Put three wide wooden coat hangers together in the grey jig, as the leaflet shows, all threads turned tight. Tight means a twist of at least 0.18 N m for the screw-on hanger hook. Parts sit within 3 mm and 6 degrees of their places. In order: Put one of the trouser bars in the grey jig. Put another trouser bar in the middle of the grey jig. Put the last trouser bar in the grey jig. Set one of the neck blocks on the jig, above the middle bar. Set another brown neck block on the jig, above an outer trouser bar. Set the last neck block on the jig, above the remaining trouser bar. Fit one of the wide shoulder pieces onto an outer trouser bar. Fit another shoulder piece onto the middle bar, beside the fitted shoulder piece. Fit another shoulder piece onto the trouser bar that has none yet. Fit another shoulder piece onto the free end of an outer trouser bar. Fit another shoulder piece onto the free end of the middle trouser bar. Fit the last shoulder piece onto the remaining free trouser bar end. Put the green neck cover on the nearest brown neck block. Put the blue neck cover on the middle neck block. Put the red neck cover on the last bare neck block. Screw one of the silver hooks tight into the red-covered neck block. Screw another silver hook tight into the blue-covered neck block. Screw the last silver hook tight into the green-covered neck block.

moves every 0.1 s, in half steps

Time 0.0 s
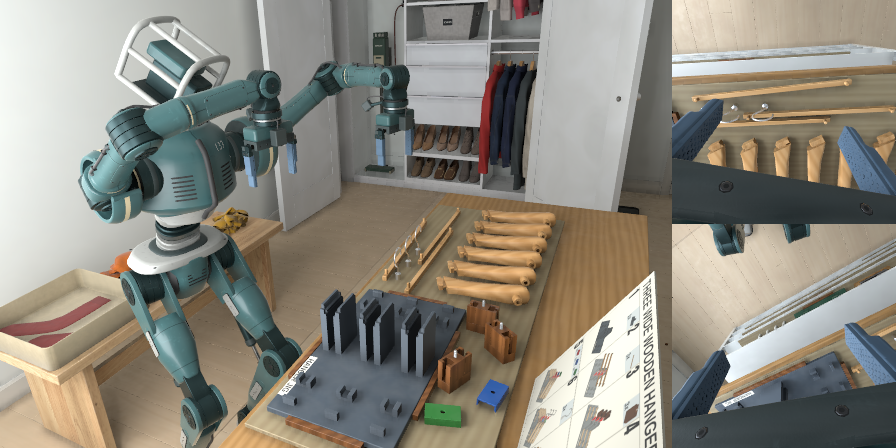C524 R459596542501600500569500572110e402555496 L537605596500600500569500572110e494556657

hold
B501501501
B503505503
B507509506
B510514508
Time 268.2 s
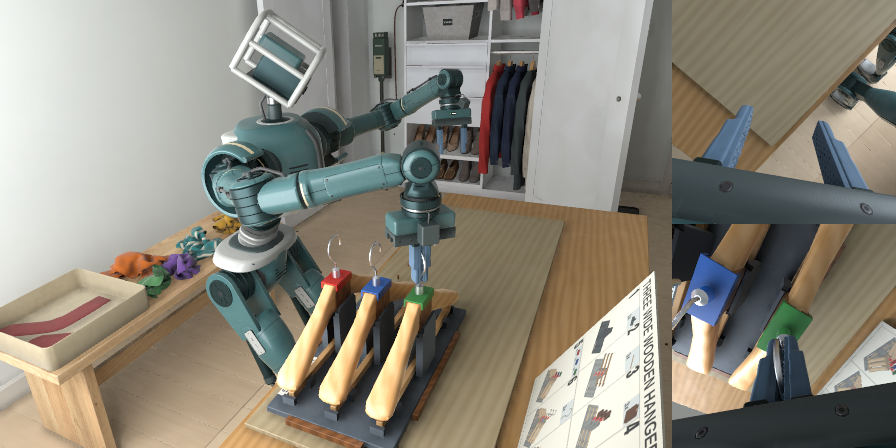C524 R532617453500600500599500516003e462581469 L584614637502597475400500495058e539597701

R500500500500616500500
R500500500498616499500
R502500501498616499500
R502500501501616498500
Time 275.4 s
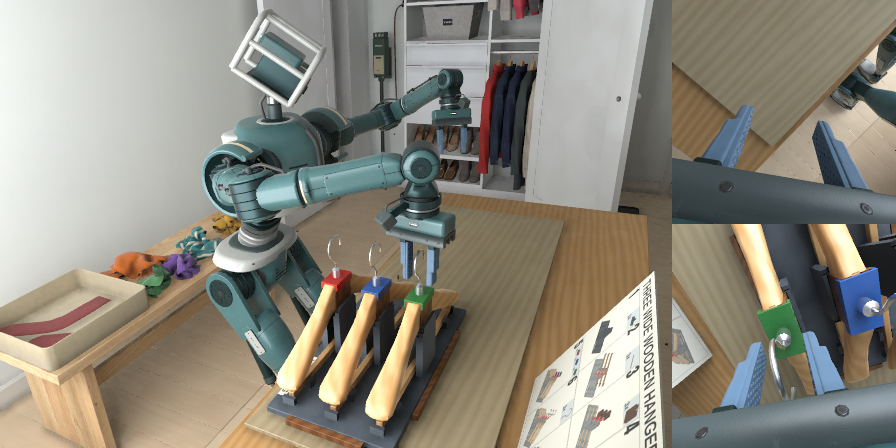C524 R532617453500600500420501560041e461580469 L584614637502597475400500495058e539596701

hold
hold
hold
hold
R500486500
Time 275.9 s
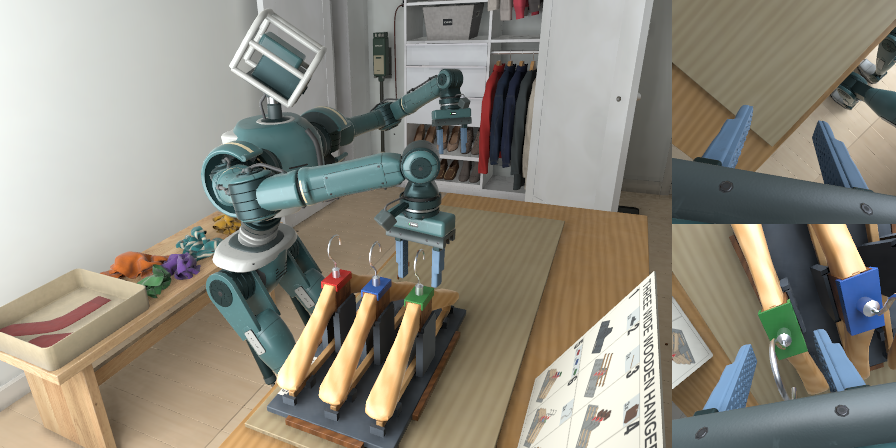C524 R533617453501600499420501560056e461580469 L584614637502597475400500495058e539596701

R500470500
R500452500
R500444500
R500438500
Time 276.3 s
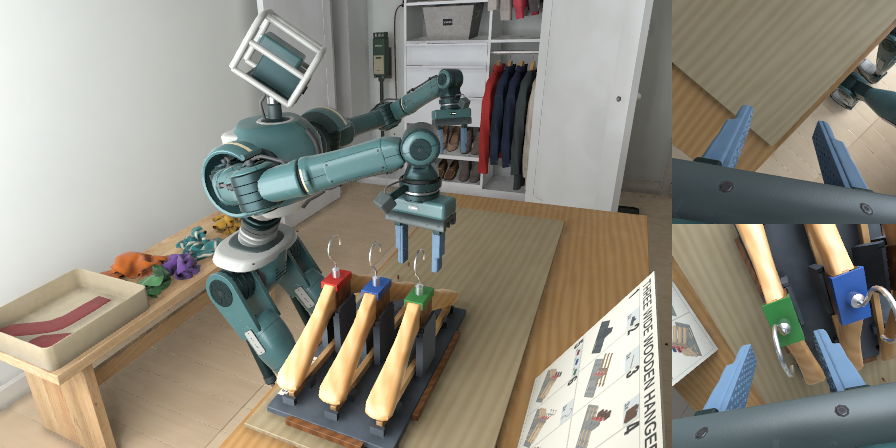C524 R532608453501600500420501560056e463576471 L584614637502597475400500495058e539596701

R496440495
R486452472
R476466452
R470476446
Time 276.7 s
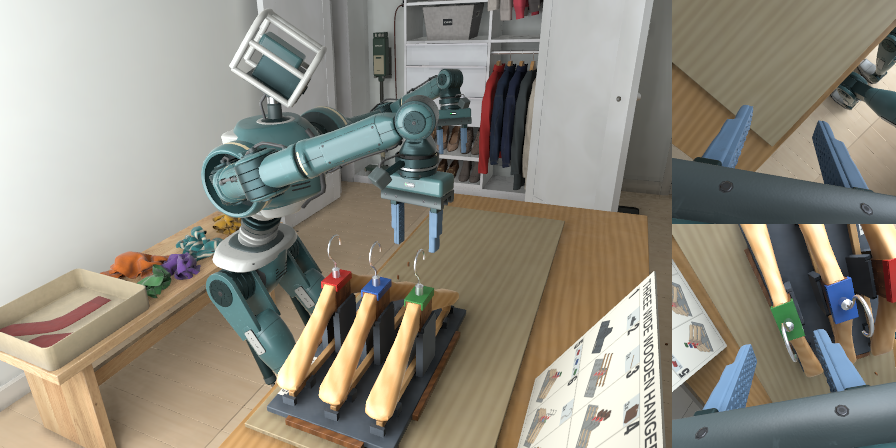C524 R530598448501600500420501560056e465571473 L584614637502597475400500495058e539596701

R471480449
R476484458
R484490468
R491496481
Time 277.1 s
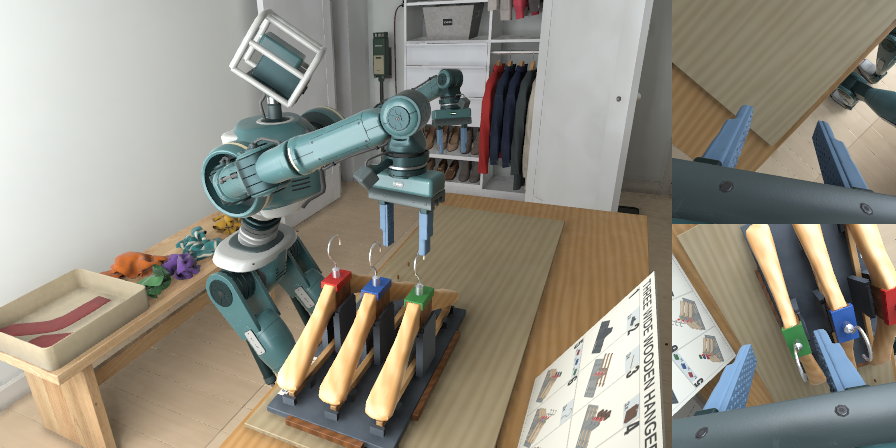C524 R524594439501600500420500560056e465569474 L584614637502597475400500495058e539596701

hold
hold
hold
hold
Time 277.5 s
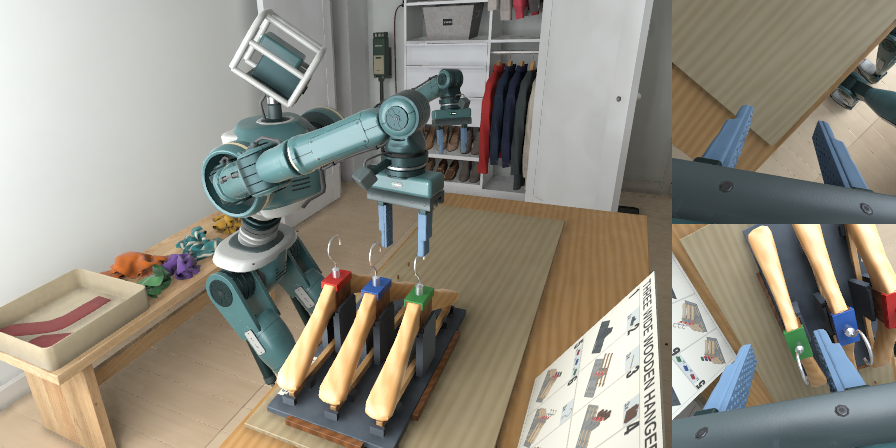C524 R524594438500600500420500560056e466569474 L584614637502597475400500495058e539596701

hold
hold
hold
hold
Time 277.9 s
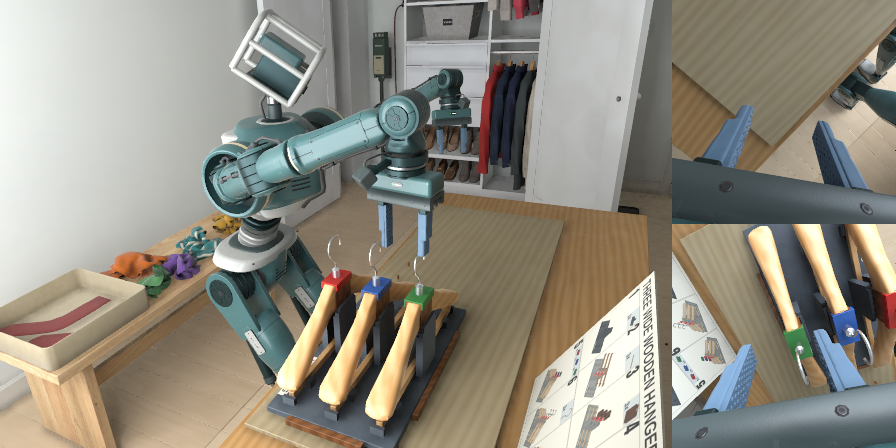C524 R524594438500600500420501560056e466569474 L584614637502597475400500495058e539596701

hold
hold
hold
hold
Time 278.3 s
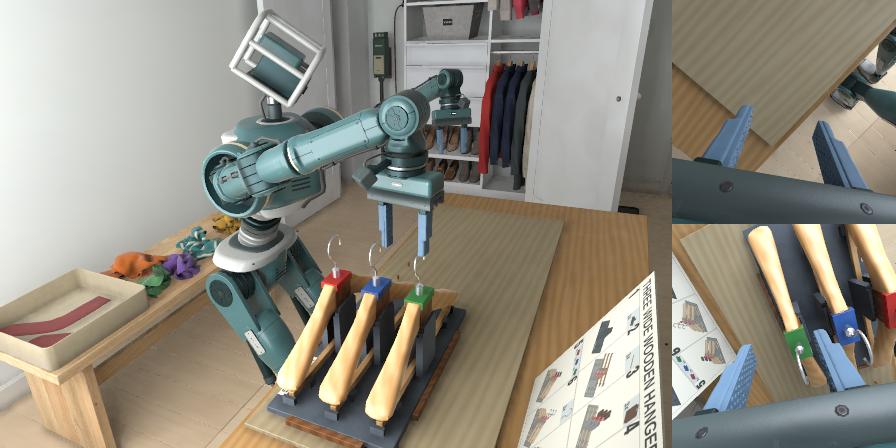C524 R524594438500600500420501560056e466569474 L584614637502597475400500495058e539596701

done
